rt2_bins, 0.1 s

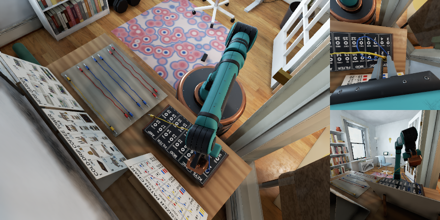R 677 199 279, -31 23 -92, -9 96 27, 12. Base. Camera 1005 149 1113, -39 -23 -89, -60 79 6

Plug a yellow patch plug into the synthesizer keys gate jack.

0 132 132 114 120 137 120 255 128 128 128
